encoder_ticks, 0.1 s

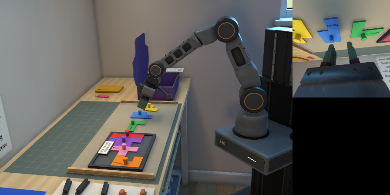R joints 43 16 111 6 29 -11, 425 -329 903, 34 -25 -91, 60 80 0, 33. Torso joints 387. Base. Camera 1067 899 1451, -45 -82 -35, -87 49 -6
2537,2226,3306,2111,2378,1926,33,387,0,0,2048

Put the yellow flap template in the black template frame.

2572,2222,3315,2055,2371,2034,33,387,0,0,2048
